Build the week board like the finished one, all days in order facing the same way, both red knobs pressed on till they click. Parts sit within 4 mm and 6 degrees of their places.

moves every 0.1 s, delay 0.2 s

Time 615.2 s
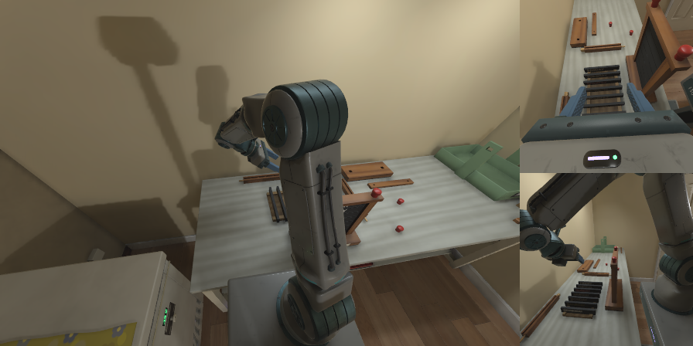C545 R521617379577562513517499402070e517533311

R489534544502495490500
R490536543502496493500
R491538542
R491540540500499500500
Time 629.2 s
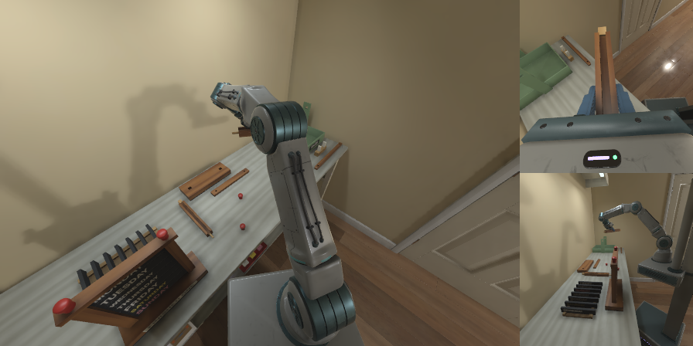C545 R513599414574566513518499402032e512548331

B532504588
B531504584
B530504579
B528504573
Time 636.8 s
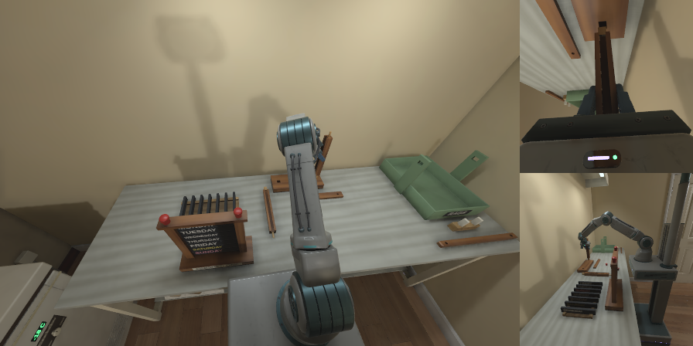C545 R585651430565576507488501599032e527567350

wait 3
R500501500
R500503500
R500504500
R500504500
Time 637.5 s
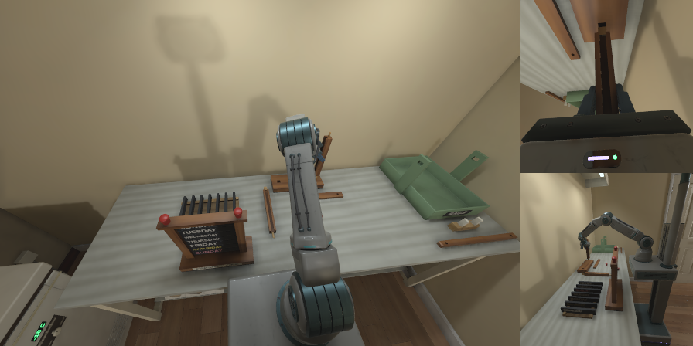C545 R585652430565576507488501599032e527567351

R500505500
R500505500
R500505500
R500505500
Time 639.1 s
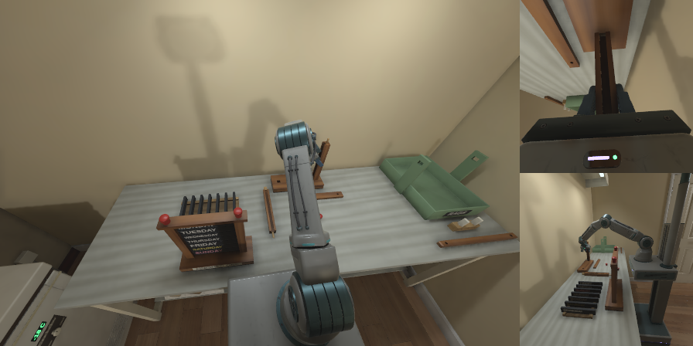C545 R585661430565576507488501599032e527572354

hold
hold
R500500500500500500500
hold
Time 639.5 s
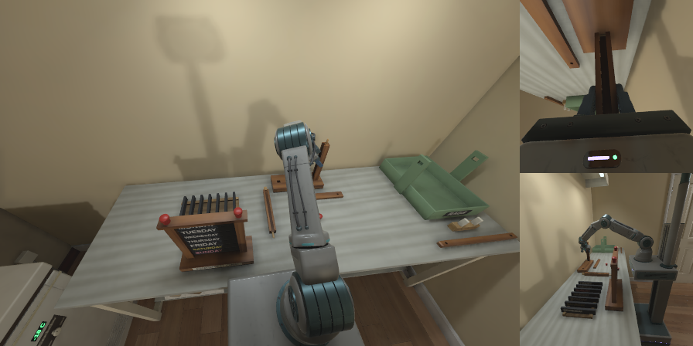C545 R585661430565576507488501599032e526572354

hold
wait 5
R500500500500500500528
hold
hold
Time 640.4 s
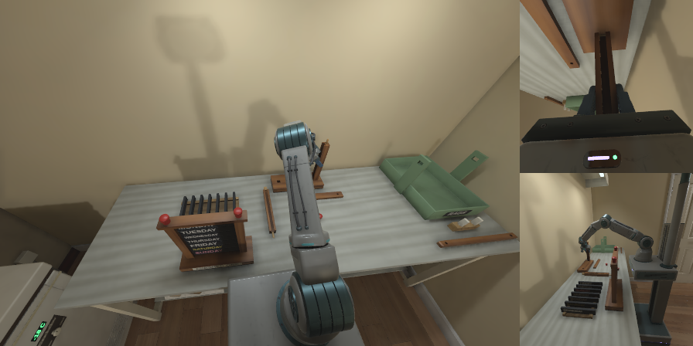C545 R585661430565576507488501599032e526572354

hold
hold
hold
hold
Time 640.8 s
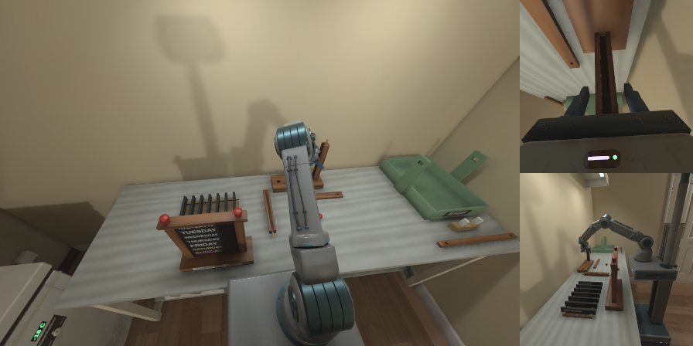C545 R585661430565575507488501599060e526572354

hold
hold
hold
hold
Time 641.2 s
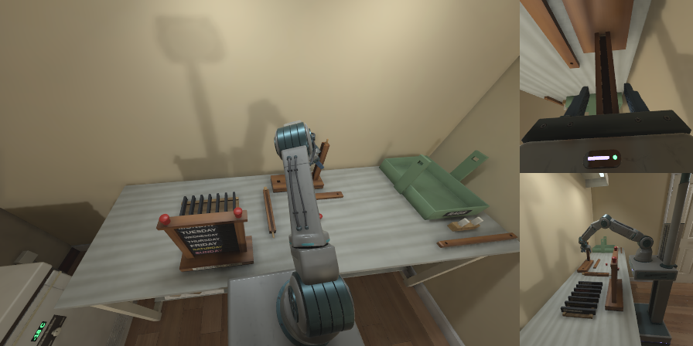C545 R585661430565576507488501599060e526572354

hold
hold
hold
hold
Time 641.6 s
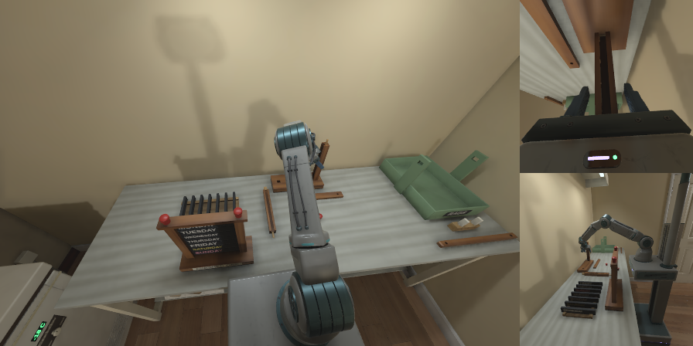C545 R585661430565576507488501599060e526572354

hold
hold
hold
hold
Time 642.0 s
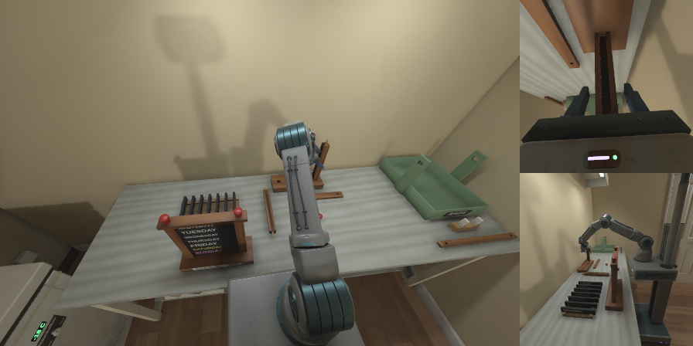C545 R585661430565576507488501599060e526572354

R497496499
R492492499
R484483498
R478478496501500501500
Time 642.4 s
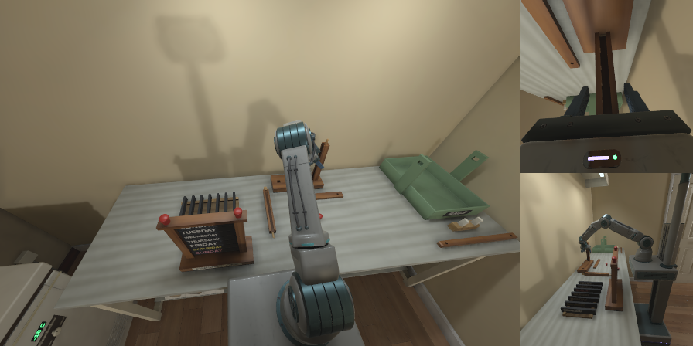C545 R584660430565576507488501599060e526572353

R473477493502502504500
R470483490504503508500
R469491489506505512500
R469497487507505515510
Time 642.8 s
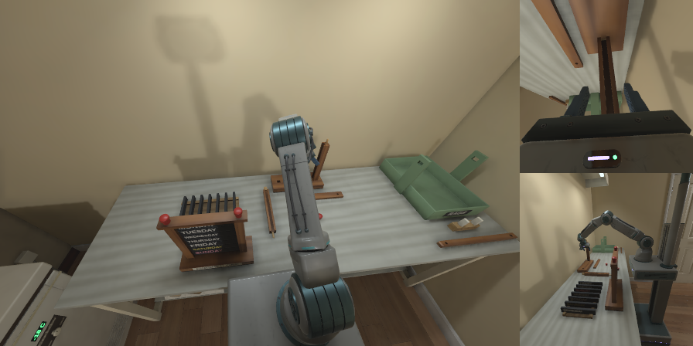C545 R575652428563578508490498599060e523566349

R471501487508506517500
R472502487508506518500
R472503487508506518500
R472503486508506518500
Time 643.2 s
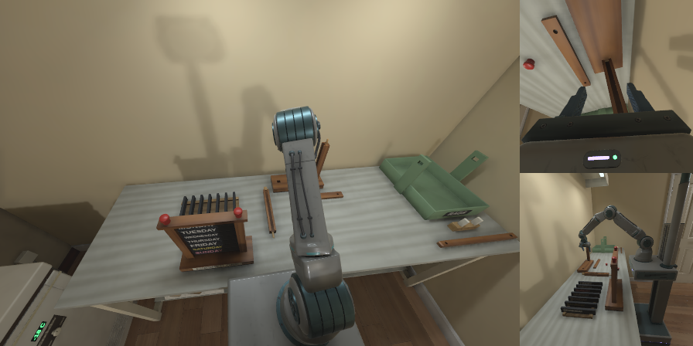C545 R563651423546588513498487599070e523556342

R473503486508506518500
R473504486507506519500
R474505485506506519500
R475505485506507519500
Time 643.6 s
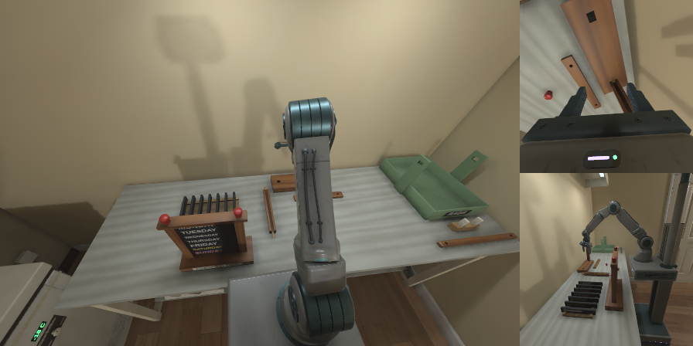C545 R551653417524595520511477597070e528548335

R475504484506508518500
R476505484506508518500
R477506483505509518500
R478506483504510517500
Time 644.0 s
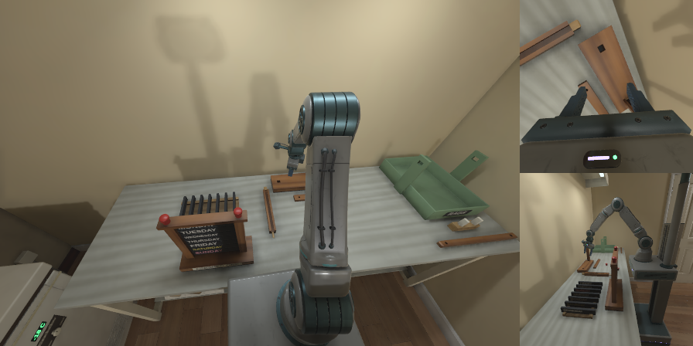C545 R541655411501596527528474592070e535542329

R478506483504511517500
R478506483504512516500
R481507483503513516500
R482508483503514515500
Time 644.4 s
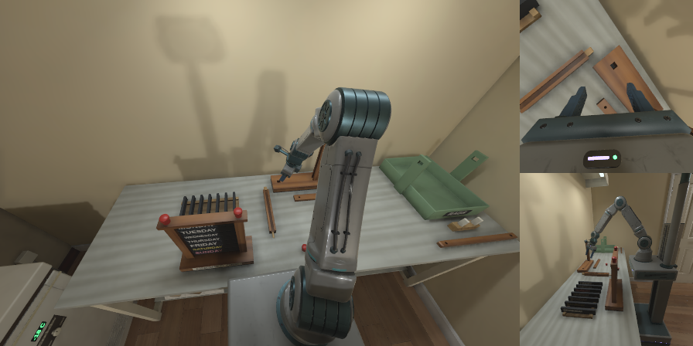C545 R532657404483592534547477585070e544539325

R483508483503515514500
R484507482503515513500
R485507482503516512500
R486507483503517511500e543518499
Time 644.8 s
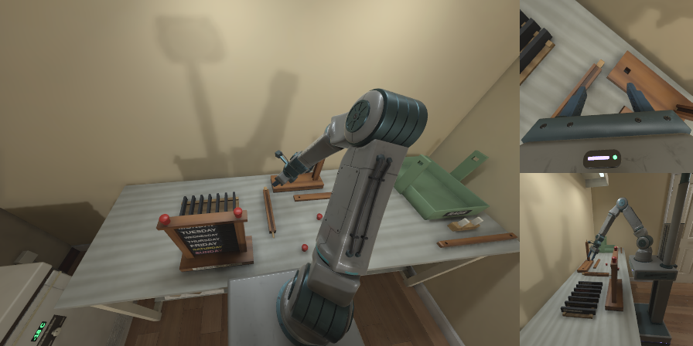C545 R524660396473586543567485573070e557540322

R486507483503518509500e537520503
R487507483504518508500e531522506
R489508483504518507500e524523510
R490508483504519507500
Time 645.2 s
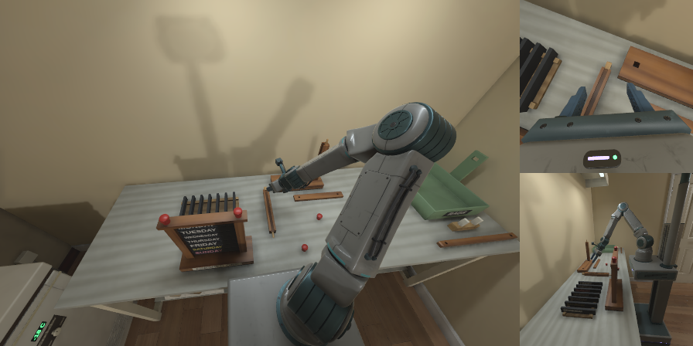C545 R519663389473581553584493554070e573546322

R490509484503519505500
R492510485503519503500
R494512488503516502500
R497512491502513501500
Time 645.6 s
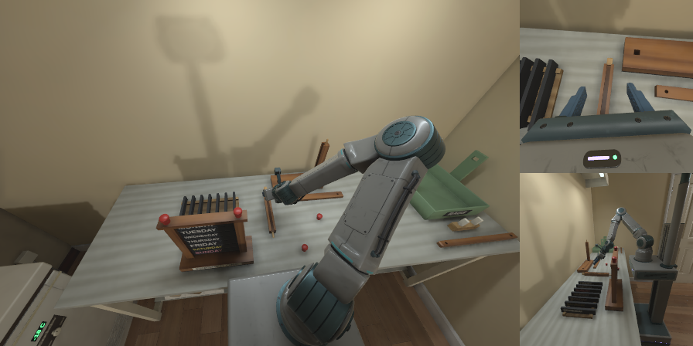C545 R515667382482576563596498529070e581555327

R499510495501508501500
R499507498501504500500
R500504499
hold
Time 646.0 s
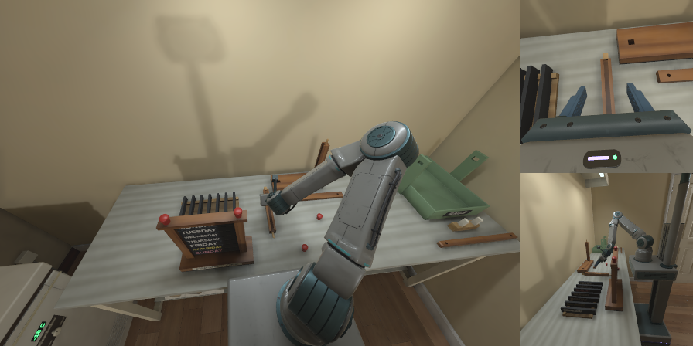C545 R514671379491574567599500514070e579563336

hold
hold
R500508501
R500517501
R499531501
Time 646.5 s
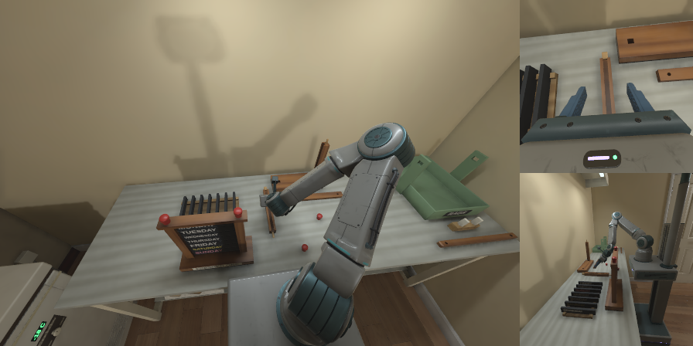C545 R514672379492573568599499513070e579565337

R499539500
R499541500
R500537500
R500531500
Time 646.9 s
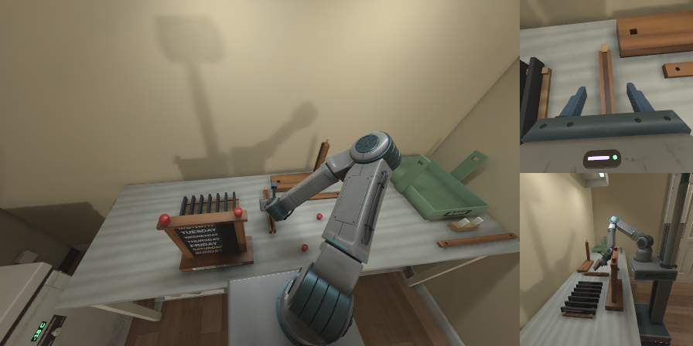C545 R513682379491573567599499513070e579577345

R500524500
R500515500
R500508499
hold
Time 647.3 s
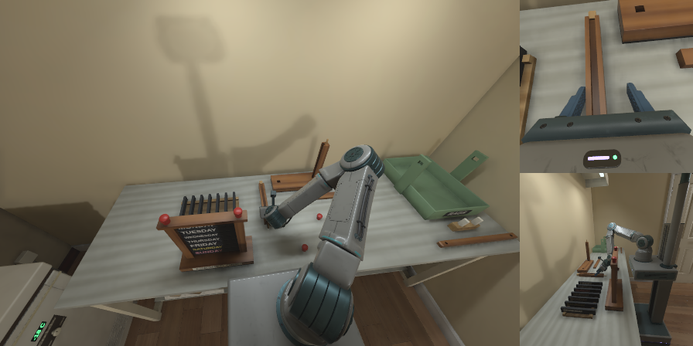C545 R513695380491573568599500513070e580591350

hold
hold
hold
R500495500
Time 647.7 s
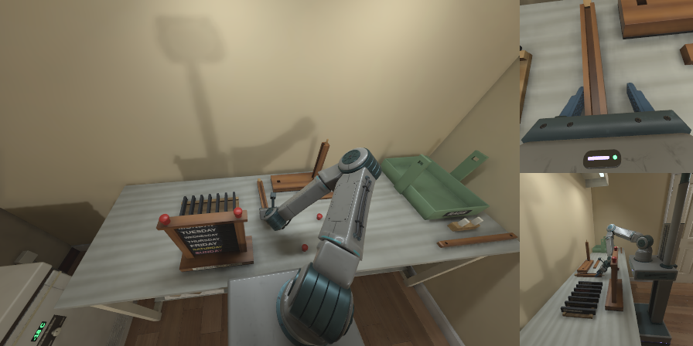C545 R513698379491573568599500513070e580593351

R500489500
R500480501
R499472503
R496464508502502500500
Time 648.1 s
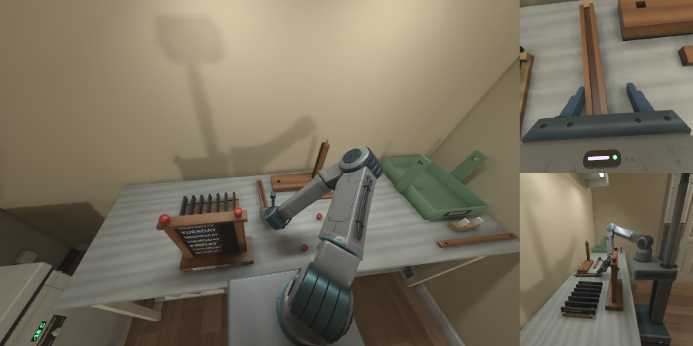C545 R513696379491573567599500513070e580591350

R492459513504503500500
R487458521506501500500
R485461527506498500500
R487473528505496501500
